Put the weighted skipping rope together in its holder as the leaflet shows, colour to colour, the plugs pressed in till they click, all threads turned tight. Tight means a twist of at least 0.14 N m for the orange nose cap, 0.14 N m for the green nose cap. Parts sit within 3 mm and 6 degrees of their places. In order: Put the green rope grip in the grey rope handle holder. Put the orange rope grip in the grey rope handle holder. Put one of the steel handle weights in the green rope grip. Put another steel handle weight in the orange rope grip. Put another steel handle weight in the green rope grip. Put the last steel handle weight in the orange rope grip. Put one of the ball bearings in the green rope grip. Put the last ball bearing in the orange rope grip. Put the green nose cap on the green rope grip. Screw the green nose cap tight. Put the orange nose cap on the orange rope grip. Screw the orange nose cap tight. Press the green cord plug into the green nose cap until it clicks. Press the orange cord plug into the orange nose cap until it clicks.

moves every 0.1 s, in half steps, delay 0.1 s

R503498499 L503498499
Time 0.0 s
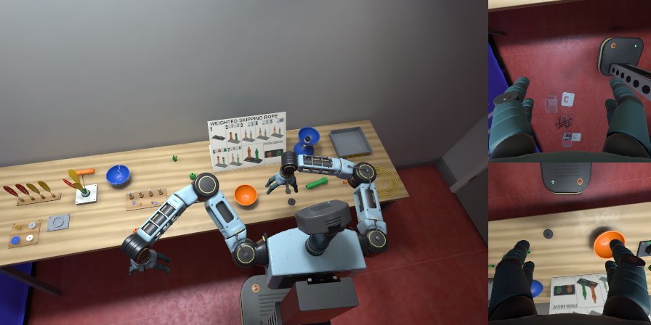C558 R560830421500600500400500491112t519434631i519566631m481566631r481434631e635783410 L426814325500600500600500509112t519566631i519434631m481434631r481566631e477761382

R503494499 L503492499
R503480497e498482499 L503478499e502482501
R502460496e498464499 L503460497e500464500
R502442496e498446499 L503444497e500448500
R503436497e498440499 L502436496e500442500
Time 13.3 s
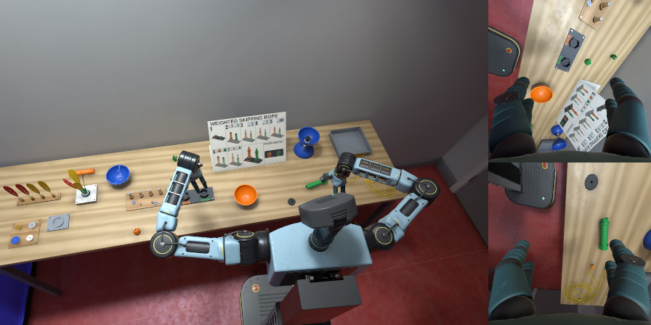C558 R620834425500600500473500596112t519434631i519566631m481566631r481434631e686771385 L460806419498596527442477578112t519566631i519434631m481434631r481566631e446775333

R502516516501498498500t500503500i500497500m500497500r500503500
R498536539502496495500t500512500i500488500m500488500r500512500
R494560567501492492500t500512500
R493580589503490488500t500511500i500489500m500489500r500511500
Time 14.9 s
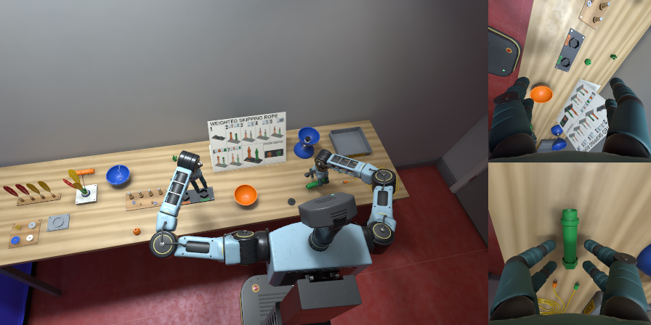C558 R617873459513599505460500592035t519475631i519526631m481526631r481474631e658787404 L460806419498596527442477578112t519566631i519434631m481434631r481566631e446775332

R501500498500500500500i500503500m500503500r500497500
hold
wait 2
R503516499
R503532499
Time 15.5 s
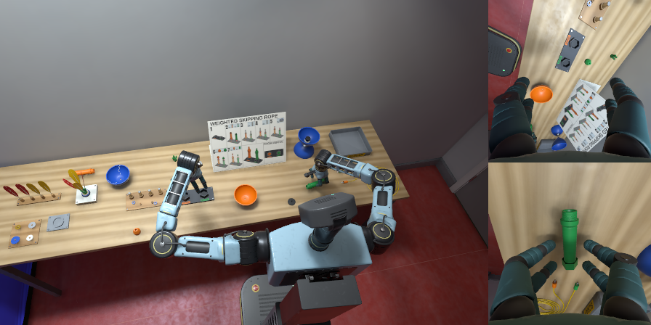C558 R617873459513599505460500592039t519472631i519528631m481528631r481472631e658787405 L460806419498596527442477578112t519566631i519434631m481434631r481566631e446775332

R501546498
R501552498
R501546498
R501538498
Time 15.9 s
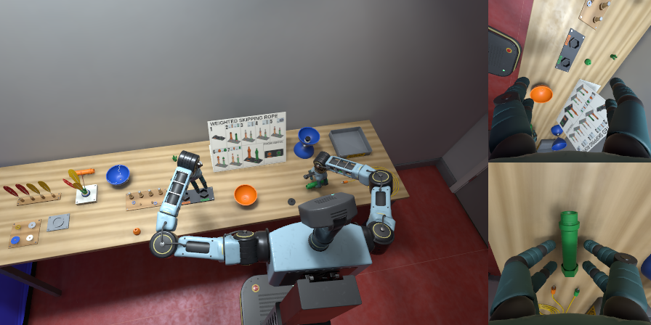C558 R617879459513599505460500592039t519472631i519528631m481528631r481472631e656790405 L460806419498596527442477578112t519566631i519434631m481434631r481566631e446775332

R502524496
hold
hold
hold
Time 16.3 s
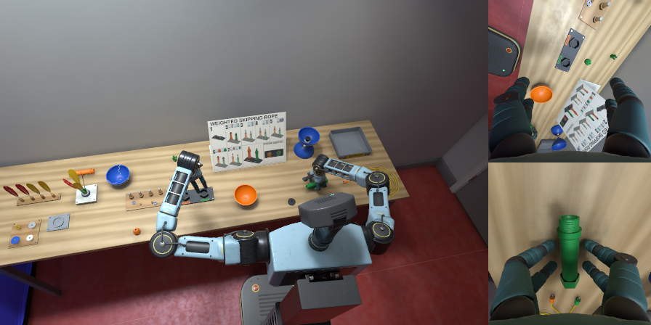C558 R617884459513599505460500592039t519472631i519528631m481528631r481472631e654793405 L460806419498596527442477578112t519566631i519434631m481434631r481566631e446775332

hold
R503500499t500505500i500496500m500496500r500504500
hold
Rt500505500i500496500m500496500r500504500
R501500498t500505500i500496500m500496500r500504500
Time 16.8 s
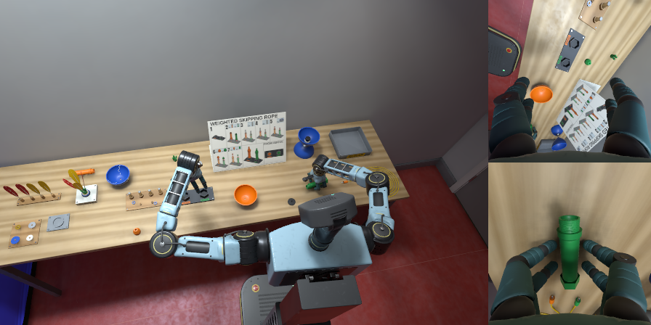C558 R617884459513599505460500592034t519476631i519526631m481526631r481474631e654793405 L460806419498596527442477578112t519566631i519434631m481434631r481566631e446775332

Rt500505500i500496500m500496500r500504500
Rt500505500i500496500m500496500r500504500
Rt500505499i500496500m500496500r500504500
Rt500500499i500501500m500496500r500504500
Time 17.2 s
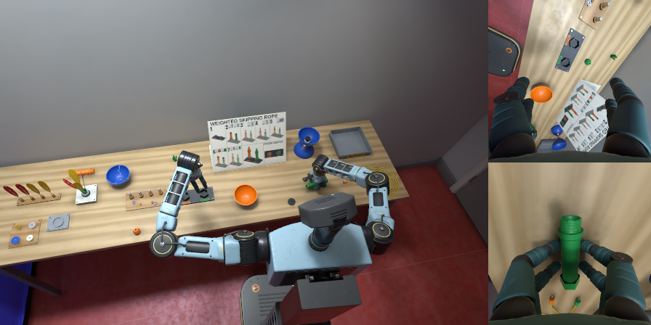C558 R617884459513599505460500592025t519481631i519522631m481521631r481479631e654793405 L460806419498596527442477578112t519566631i519434631m481434631r481566631e446775332

Rm500501500r500504500
Rt500506498i500492498m500493498r500507498
Rt500517494i500476491m500478491r500521491
Rt500524489i500464482m500465482r500533482
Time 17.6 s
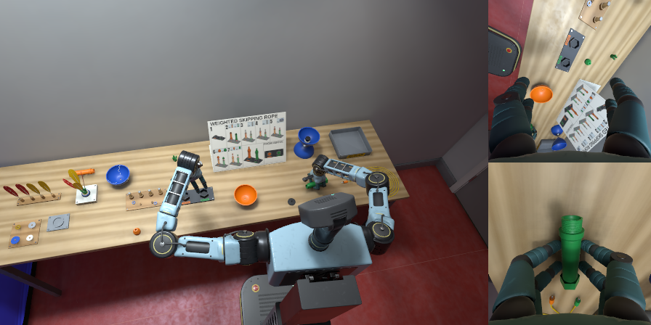C558 R617884459513599505460500592022t519483630i519521631m481520631r481482630e654793405 L460806419498596527442477578112t519566631i519434631m481434631r481566631e446775332

Rt500525488i500462479m500463479r500535479
hold
R501496498r500534480
R501472498
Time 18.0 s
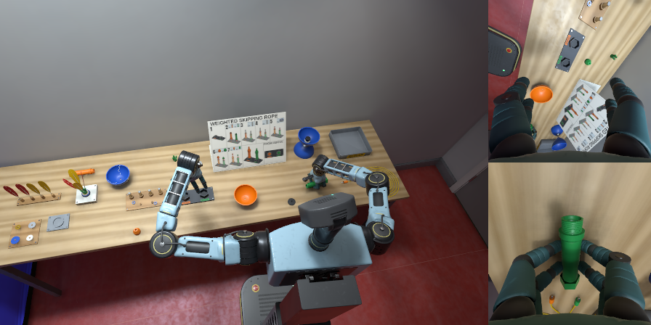C558 R617884459513599506460500592020t519484630i519520631m481519630r481483630e654793405 L460806419498596527442477578112t519566631i519434631m481434631r481566631e446775332

R502442496497504503500
R500414491488522512500
R497402481477546522500e530460496
R494406475464568532500
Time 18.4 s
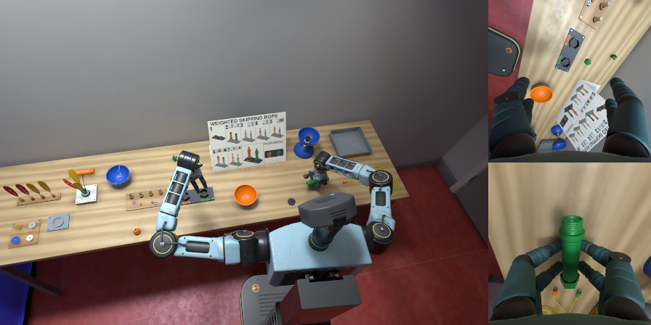C558 R617876458511599503465501594020t519484630i519520631m481519630r481483630e657790405 L460806419498596527442477578112t519566631i519434631m481434631r481566631e446775332

R492418470456582539500
R492428465447590544500
R490432465444594545500
R491434463440594545500
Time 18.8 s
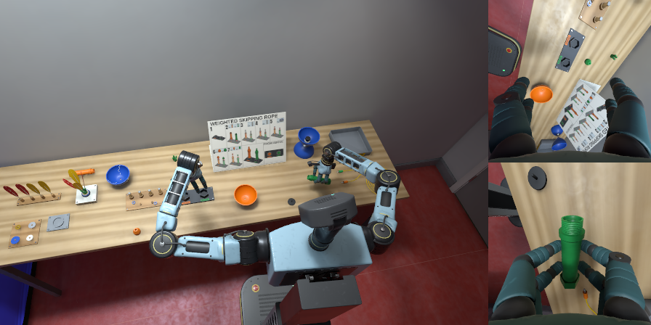C558 R615864453487597481503520598020t519484630i519520631m481519630r481483630e662786403 L460806419498596527442477578112t519566631i519434631m481434631r481566631e446774332

R491434463437592546500
R491436461433590546500
R491438461430586547500
R491440461425584545500
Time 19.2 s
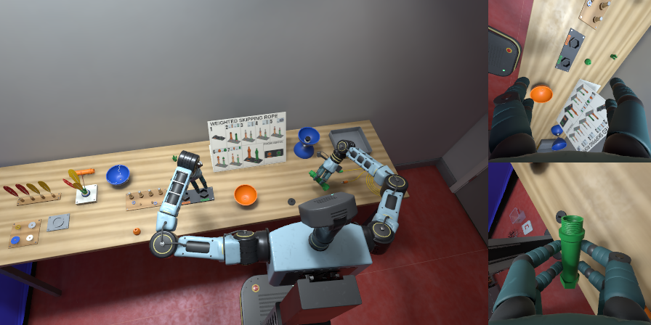C558 R612852447448578466540558571020t519484630i519520631m481519630r481483630e670789398 L460806419498596527442477578112t519566631i519434631m481434631r481566631e446774332

R490442460422580546500
R490448460418576546500
R489454457413572546500e550524448
R488462459409566546500
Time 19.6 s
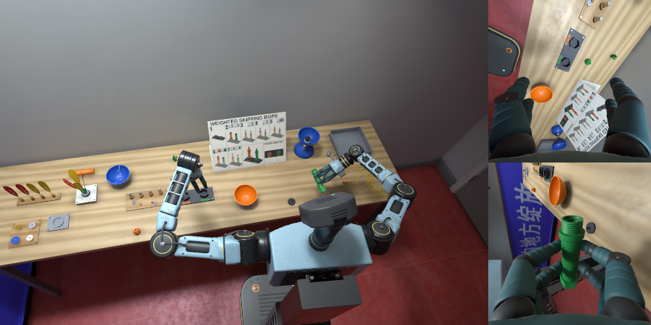C558 R609844441419548467542588523020t519484630i519520631m481519630r481483630e678793390 L460806419498596527442477578112t519566631i519434631m481434631r481566631e446774332

R486468458407562546500
R483476459402556546500
R481484459400550547500
R481488459398544550500
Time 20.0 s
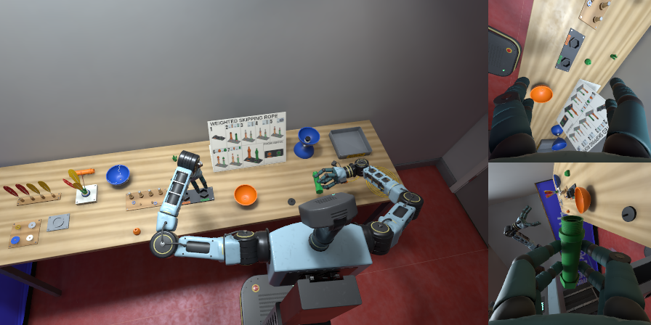C558 R606839436404517478523594474020t519484630i519520631m481519630r481483630e683796384 L460806419498596527442477578112t519566631i519434631m481434631r481566631e446775333

R479492460397538552500
R479494460398530555500
R479496460399524558500e502538466
R479498460399518562500i500463478r500533481
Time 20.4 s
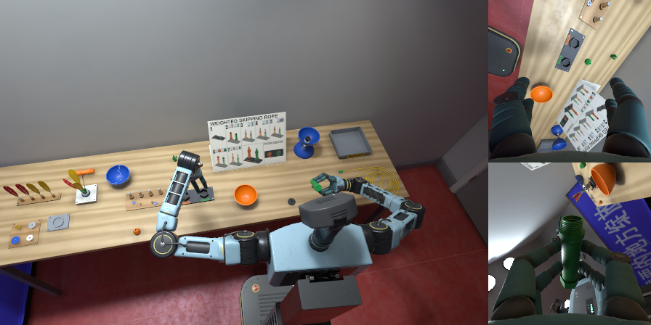C558 R603837431401483498490569428020t519484630i519520631m481519630r481483630e686802376 L460806419498596527442477578112t519566631i519434631m481434631r481566631e446775333

R478498461400514565500
R478500461403510568500
R479500464406506572500
R477500463411504576500
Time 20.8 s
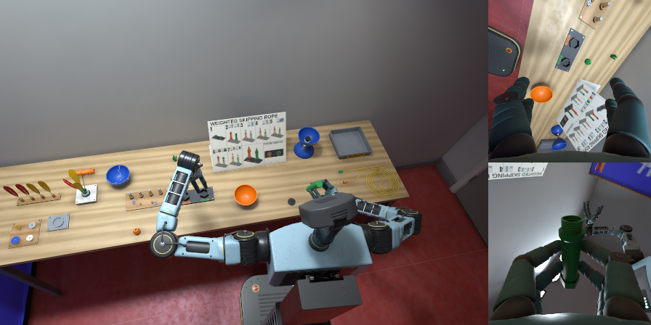C558 R599836425413456522468517407020t519484630i519520631m481519630r481483630e685808372 L460806419498596527442477578112t519566631i519434631m481434631r481566631e446775333

R477502463414500579500e470558475
R476502465416498583500e462560476
R476504465421494587500e455562478
R477506468426492591500e448566474
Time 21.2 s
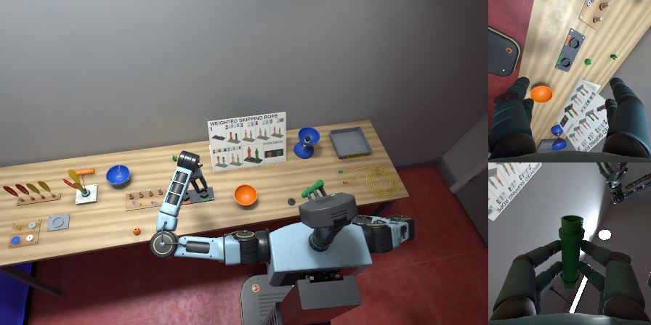C558 R596836421436439547473461412020t519484630i519520631m481519630r481483630e681817367 L460806419498596527442477578112t519566631i519434631m481434631r481566631e446775333

R477506468430492596500e443566472
R477506468434492597500e439564470
R477506468436492598500
R476506470439494602500
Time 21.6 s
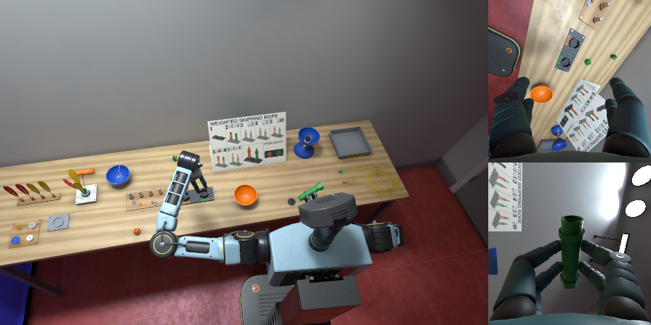C558 R593837417466436568507426433020t519484630i519520631m481519630r481483630e673827363 L460806419498596527442477578112t519566631i519434631m481434631r481566631e446775333

R476506470440494603500
R476504470444496604500e432548461
R478504470446498605500e435542460
R478504470448500606500e435536460
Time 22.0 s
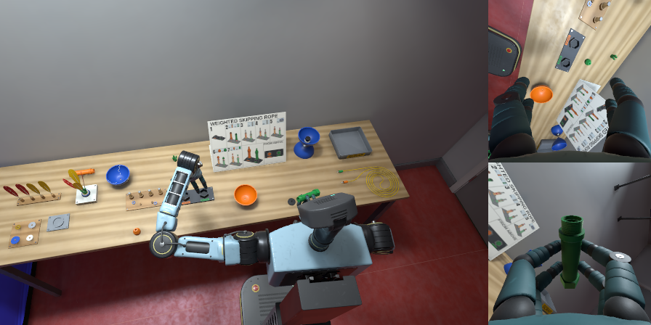C558 R590838413495450586551424459020t519484630i519520631m481519630r481483630e664835357 L460806419498596527442477578112t519566631i519434631m481434631r481566631e446775333

R480504471448502606500e438532457
R480504471450504605500e441528456
R481502474451506603500e447522456 L503498497
R484502477457506595500e455518460
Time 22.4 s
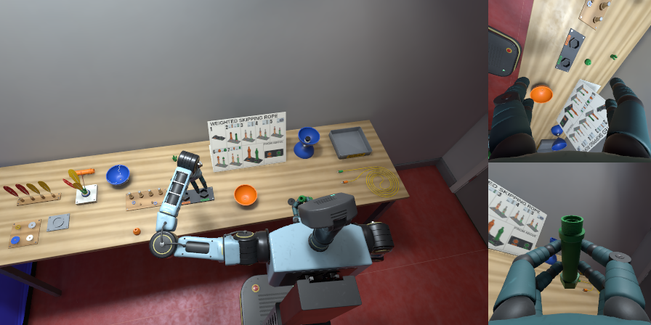C558 R586839409519483597588460476020t519484630i519520631m481519630r481483630e652841350 L460806419498596527442477578112t519566631i519434631m481434631r481566631e446775333

R486502478462506584500e466512465
R490502482470504566500
R493500486477502551500
R497500492486502531500
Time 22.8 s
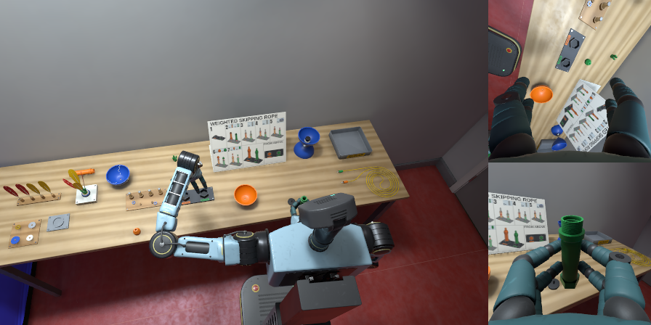C558 R584840406523509597597493478020t519484630i519520631m481519630r481483630e648843345 L460806419498596527442477578112t519566631i519434631m481434631r481566631e446775333

hold
R500500496
hold
Rt500524488r500533482
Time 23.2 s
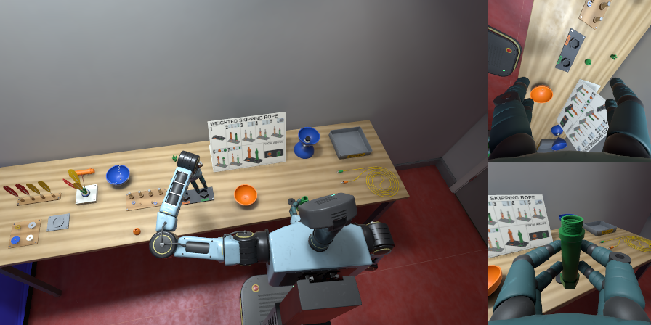C558 R584841406522514596597499478020t519484630i519520631m481519630r481483630e647843344 L460806419498596527442477578112t519566631i519434631m481434631r481566631e446775333

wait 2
R503498499 B501503500
B503509499
B505516498
B507523497
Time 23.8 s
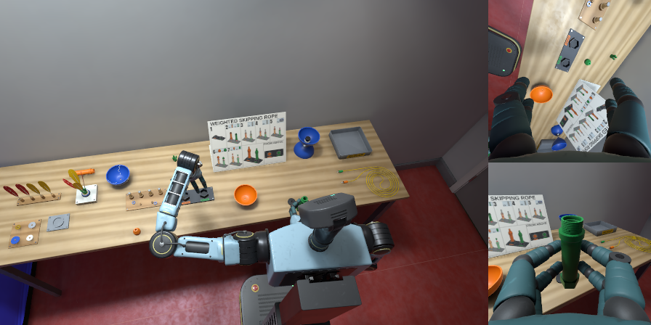C558 R583840406522514596597499477020t519484630i519520631m481519630r481483630e644843344 L459806420497596527443477578112t519566631i519434631m481434631r481566631e443775334

R496500500500500500500 B510529496
B512536495
B513541495
B515546495
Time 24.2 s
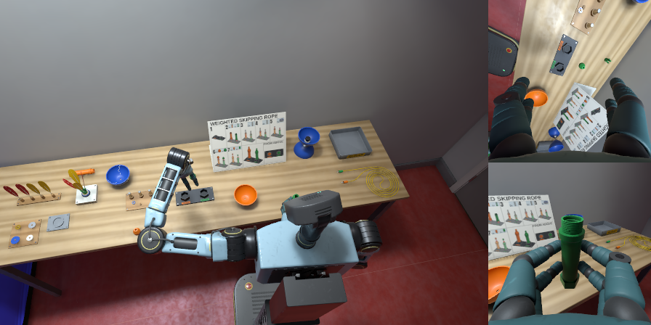C558 R570841409524514596597499476020t519484630i519520631m481519630r481483630e630843347 L447806424498596527443477579112t519566631i519434631m481434631r481566631e429775339

B517551494
B518555493
B519558493
B520561493
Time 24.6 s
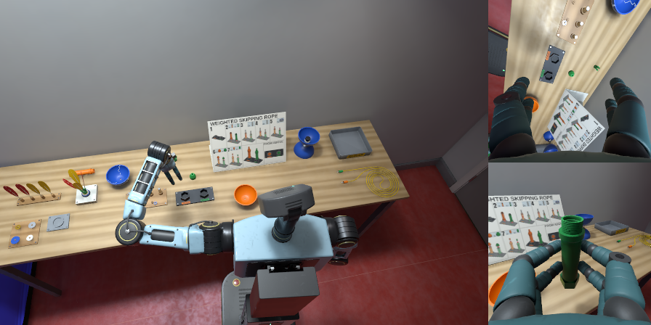C558 R553841413525514596597499475020t519484630i519520631m481519630r481483630e614843350 L430806430498596527445477580112t519566631i519434631m481434631r481566631e413775345

B521564492
B521565491
B521566492
B521566492
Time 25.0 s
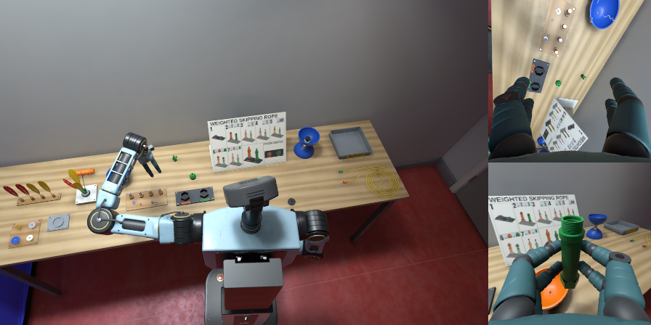C558 R528841420527514595596499473020t519484630i519520631m481519630r481483630e588843355 L405806440499596527446477581112t519566631i519434631m481434631r481566631e387775354

B521565492
B521564492
B521562492
B520559493
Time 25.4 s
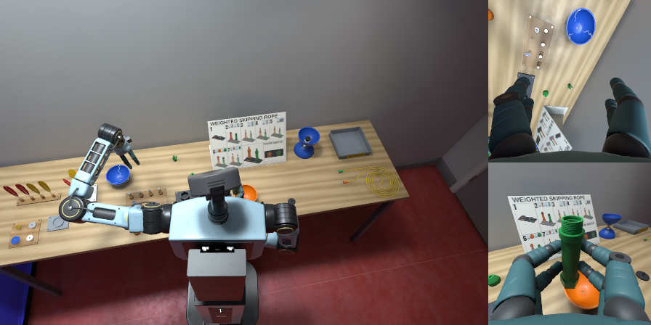C558 R503841427529514595596499470020t519484630i519520631m481519630r481483630e562843361 L381806450500596527448477582112t519566631i519434631m481434631r481566631e361775365

B518555493
B516551494
R504498495 B515547494
B514542495
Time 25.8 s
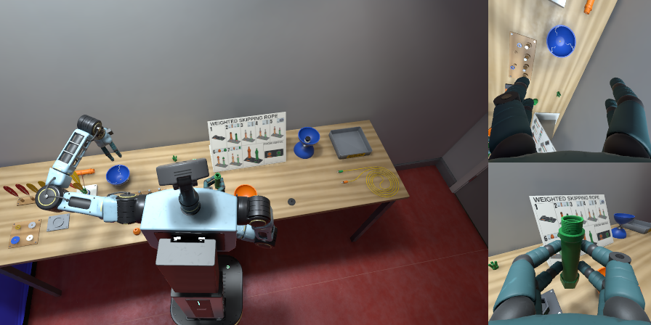C558 R479841435531514594595499468020t519484630i519520631m481519630r481483630e534843368 L357806460500596527450477584112t519566631i519434631m481434631r481566631e334775377

B512536495
B510530496
B507523497
B505517498
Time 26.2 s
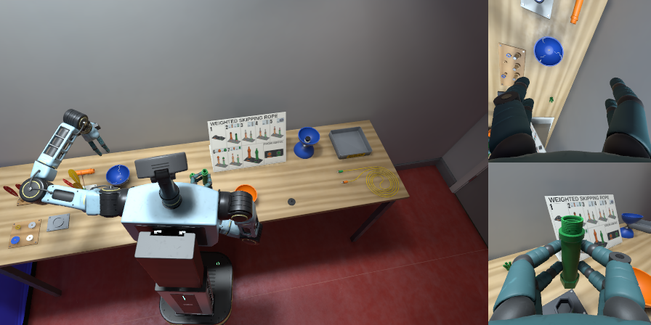C558 R466841440533514593594499467020t519484630i519520631m481519630r481483630e522843371 L344806467501596527451477584112t519566631i519434631m481434631r481566631e321775383

B503510499
hold
hold
hold
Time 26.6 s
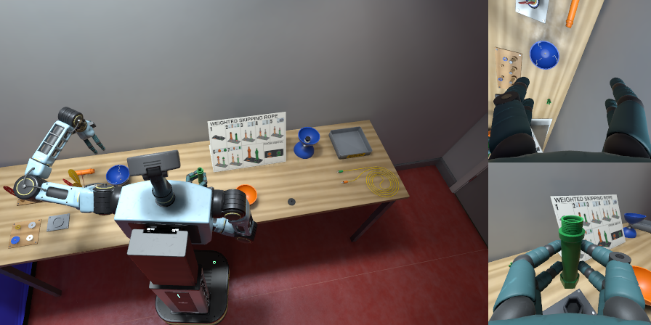C558 R463841441533514593594499467020t519484630i519520631m481519630r481483630e519843372 L341806468501596527451477584112t519566631i519434631m481434631r481566631e318775384

hold
hold
R500516496498500499500i500462478r500532483
R504536491496500498500
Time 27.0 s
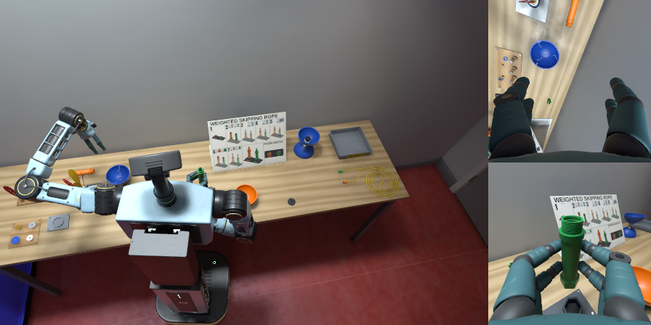C558 R463841441533514593594499467020t519484630i519520631m481519630r481483630e519843372 L342806468501596527451477584112t519566631i519434631m481434631r481566631e319775384

R508562488492500499500
R508578486492502499500
R508582488492502499500
R505576489
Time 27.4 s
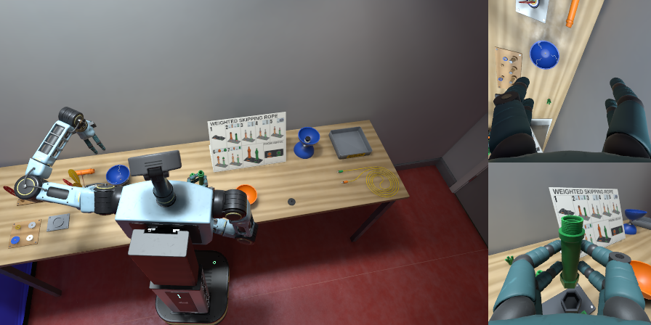C558 R464848440533516593594497467020t519484630i519520631m481519630r481483630e520843370 L342806468501596527451477584112t519566631i519434631m481434631r481566631e318775384

R503562493e500500500
R504548495
R503532497
hold
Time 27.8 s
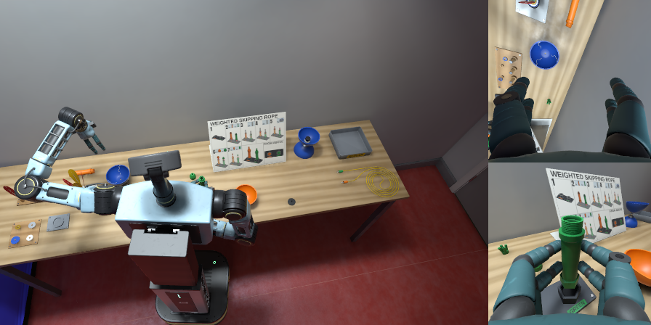C558 R464858439534518592594496466020t519484630i519520631m481519630r481483630e519843370 L341806468501596527451477584112t519566631i519434631m481434631r481566631e318775384

hold
hold
hold
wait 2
R503500499
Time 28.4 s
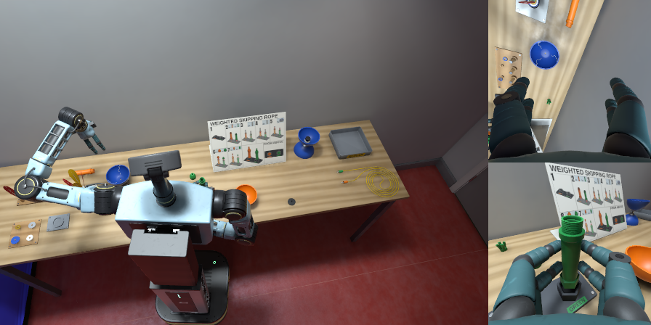C558 R464861439534518592594496466020t519484630i519520631m481519630r481483630e519843370 L342806468501596527451477584112t519566631i519434631m481434631r481566631e318775384

R503506499
R503510499499498502500
R501514498
R501516498
R501516498
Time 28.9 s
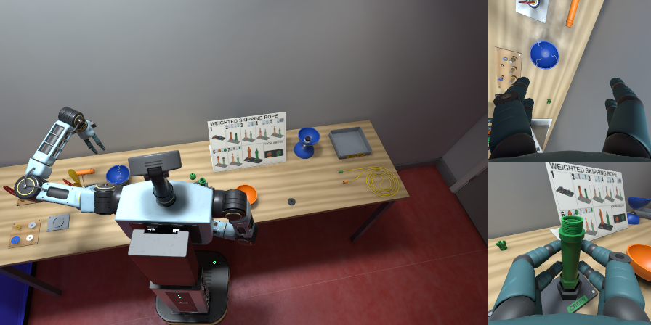C558 R464862439533519592594497467020t519484630i519520631m481519630r481483630e520843370 L342806468501596527451477584112t519566631i519434631m481434631r481566631e318775384

R503516499
R503516499
R503516499
R501516498
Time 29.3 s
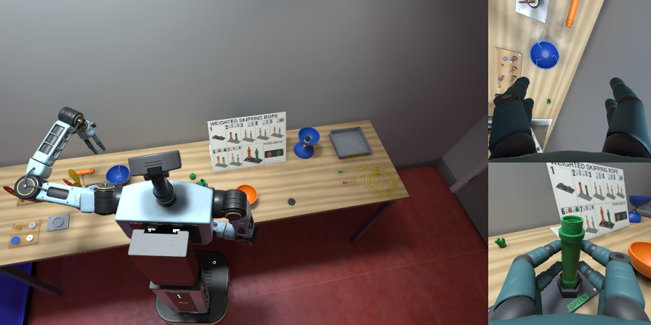C558 R464865439533519592594497467020t519484630i519520631m481519630r481483630e519843370 L342806468501596527451477584112t519566631i519434631m481434631r481566631e318775384

R501514498
R501514498
R501516498
R501516498
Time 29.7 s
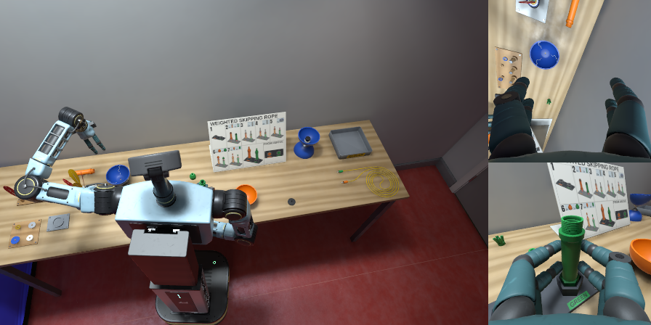C558 R464867439533519592594497467020t519484630i519520631m481519630r481483630e519843369 L342806468501596527451477584112t519566631i519434631m481434631r481566631e318775384

R502516496
R503516497
hold
R503506499
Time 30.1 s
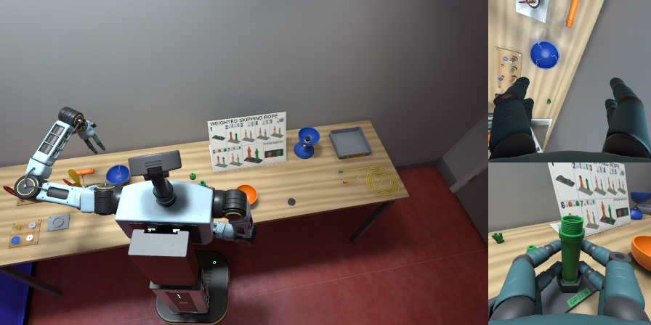C558 R464870439533519592594497467020t519484630i519520631m481519630r481483630e518843369 L342806468501596527451477584112t519566631i519434631m481434631r481566631e318775384

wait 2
Rt500521490i501467482m501469484r501528487
Rt500509497i500485495m500486495r500512496
Rt500499500i500501500m500501500r500499500
Rt500497500i500503500m500503500r500497500
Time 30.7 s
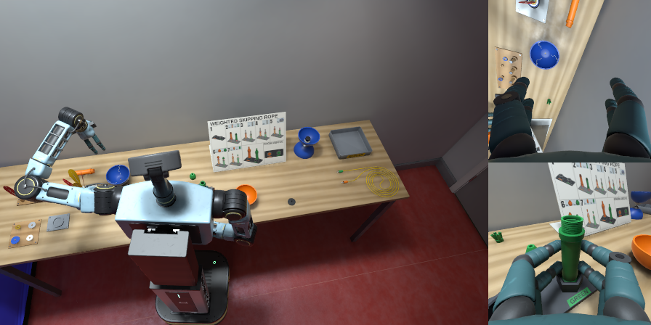C558 R464870439533519592594497467021t519483630i519521631m481519630r481482631e518843369 L342806468501596527451477584112t519566631i519434631m481434631r481566631e318775384

Rt500496500i500504500m500504500r500496500
Rt500490500i500509500m500509500r500491500
Rt500490500m500509500r500491500
Ri500504500m500505500
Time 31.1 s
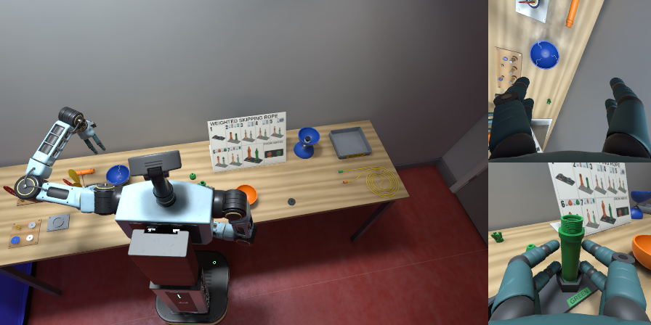C558 R464870439533519592594497467038t519474630i519528631m481527631r481474631e518843369 L342806468501596527451477584112t519566631i519434631m481434631r481566631e319775384

Rt500497500
hold
Rt500500501
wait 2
R491492472 L495514502503482503500t500490500i500510500m500510500r500490500
R484478449504500500500e492500483 L485530504504462506500t500488500i500512500m500512500r500488500
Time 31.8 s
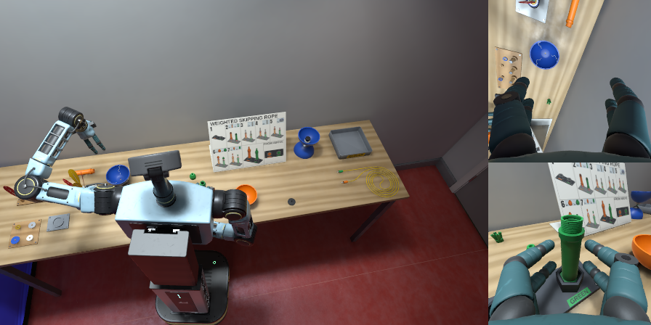C558 R464870439533519592594497467042t519471631i519529631m481529631r481471631e518843369 L342806468501596527451477584112t519566631i519434631m481434631r481566631e318775384

R484440442522496501500 L472552509506436511500t500489500i500511500m500511500r500489500
R493400457544492500500e516496483 L462568511507416514500t500489500i500511500m500511500r500489500
R507366485567488502500e533494500 L455578517509404515500t500489500i500511500m500511500r500489500
R518344508582484502500e544490524 L450578523511396514500t500489500i500511500m500511500r500489500
